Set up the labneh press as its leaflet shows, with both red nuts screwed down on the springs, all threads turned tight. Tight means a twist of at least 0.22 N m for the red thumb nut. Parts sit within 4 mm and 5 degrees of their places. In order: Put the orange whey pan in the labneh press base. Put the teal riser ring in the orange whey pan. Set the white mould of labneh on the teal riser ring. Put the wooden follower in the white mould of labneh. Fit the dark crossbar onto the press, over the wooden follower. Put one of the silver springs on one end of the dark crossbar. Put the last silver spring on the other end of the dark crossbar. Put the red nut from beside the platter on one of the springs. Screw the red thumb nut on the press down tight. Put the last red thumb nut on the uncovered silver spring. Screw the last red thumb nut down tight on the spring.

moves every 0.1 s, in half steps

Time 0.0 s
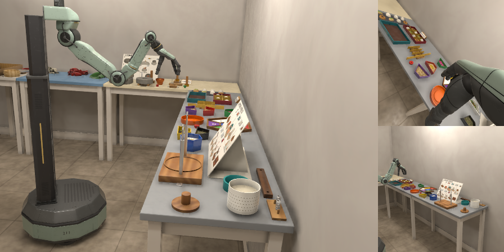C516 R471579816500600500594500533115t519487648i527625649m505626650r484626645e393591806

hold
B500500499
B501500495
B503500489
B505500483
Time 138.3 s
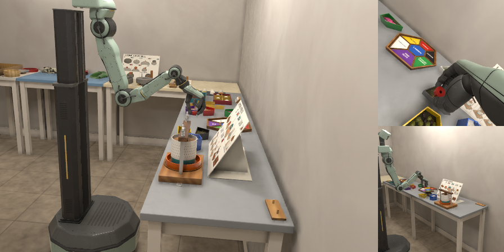C516 R518621728501600500600499504025t519531648i531574650m508576650r486552567e415608738

R487454411500498500500
R488456409
R488458409499498501500
R488460409499498501500
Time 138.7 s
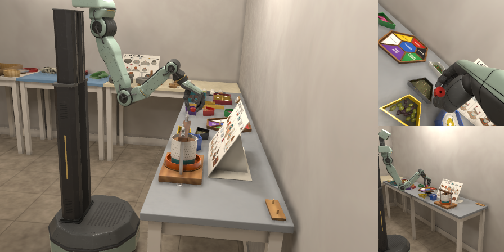C516 R515611707501600500600499506025t519531648i531574650m508576650r486552567e420605729

R488462406499498501500
R488462406499496501500
R488464406
R488466406500498500500
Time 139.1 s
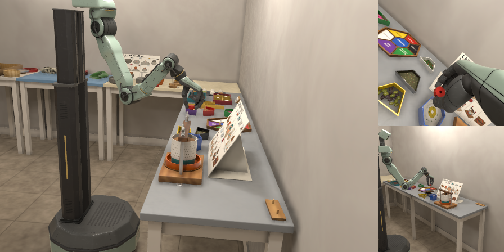C516 R512603686500600500600500508025t519531648i531574650m508576650r486552567e426600717

R490464408500498500500
R490464408499498501500
R490466405499498501500
R490468405500498500500
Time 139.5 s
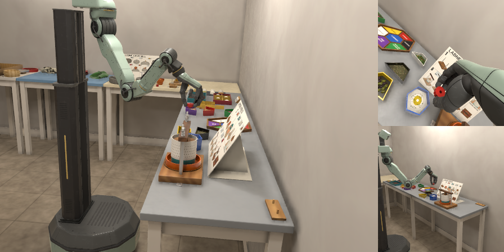C516 R510595665500600500600500510025t519531648i531574650m508576650r486552567e430593703

R491466406
R490466405
R490468405497498500500
R490474405t503514497i498490497
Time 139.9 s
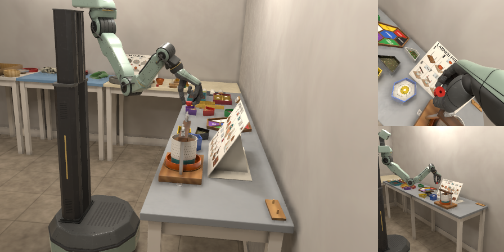C516 R508588644500600500599500511025t519531648i531574650m508576650r486552567e432582689

R490478405
R489492416500500500500
R493512438
R497520465
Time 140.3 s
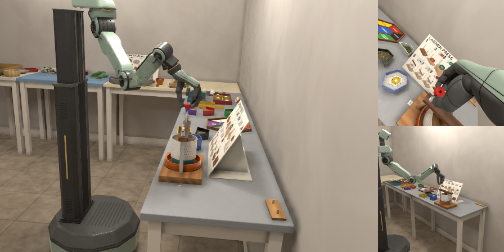C516 R506588627500600501599500512025t520531649i531574650m508576650r486552567e432573679

R500512486
R500504497
R500500500
hold
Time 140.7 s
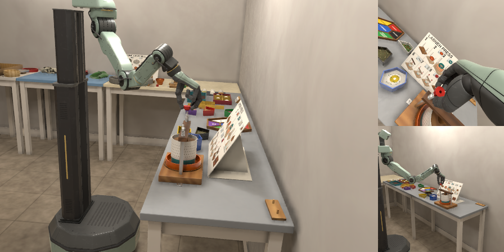C516 R506589626500600500599500512025t520531649i531574650m508576650r486552567e432573678

hold
hold
hold
Rt501514497
hold
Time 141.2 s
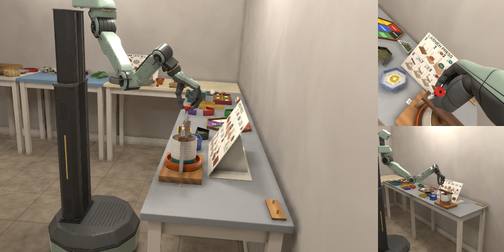C516 R506589626500600500599500512025t520531649i531574650m508576650r486552567e432573678

R501502501
R503504503
R501508501
R500510500
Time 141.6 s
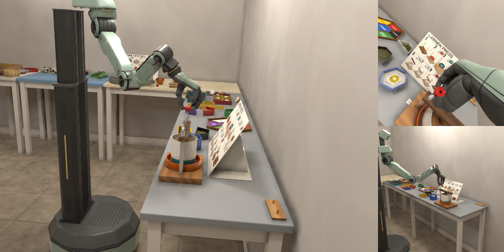C516 R506591626500600500599500512025t520531649i531574650m508576650r486552567e432573678

R499510501
R499510501
R500512500
R500512500
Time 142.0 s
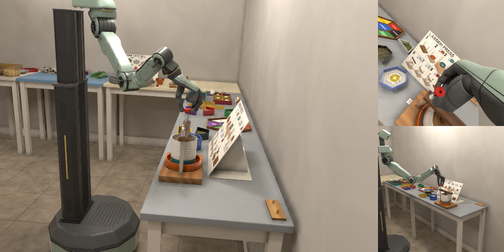C516 R506593626500600500599500512025t520531649i531574650m508576650r486552567e431574679

R500508500
hold
hold
R500502500500534500500
R500502500500570500500
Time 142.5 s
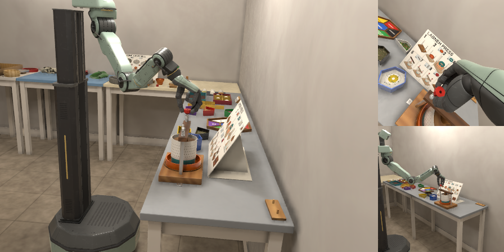C516 R506594626500600501600500501025t520531649i531574650m508576650r486552567e431577681

R500502500499584501500
R500502500499584501500
R500502500500582500500
R500502500500556500500
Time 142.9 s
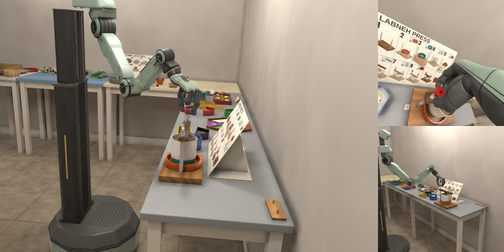C516 R506594626500600501581500442025t519531649i531574650m508576650r486552567e431585691

R500502500499522501500
hold
hold
R500502503t502508498i499494498m500498499
Rt500501500i500499500m500499500
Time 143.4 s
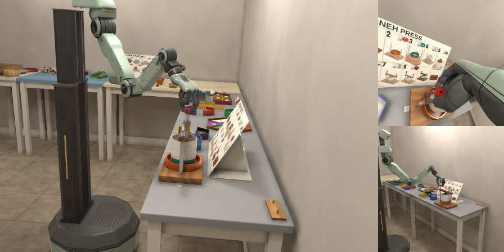C516 R506594626500600500575500434026t519530648i531574650m508577650r486552567e432585693

Rt500499500i500501500m500501500
hold
Rt500499500i500501500m500501500
Rt500499500i500501500m500501500
R500500500t500496500i500504500m500504500
Rt501496500i499509499m500507500r500498505
R499498499t501498500r500497508
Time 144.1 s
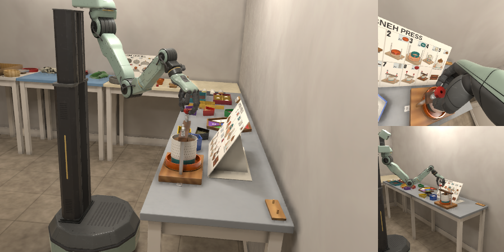C516 R506594626500600500575500434036t519526649i531580650m508582650r486551568e432586693

Rt501500500m500503500r500497508
R496498501t500502500i500501500r500499507
R490496507t500502500m500499500r500500505
R482496504500498500500
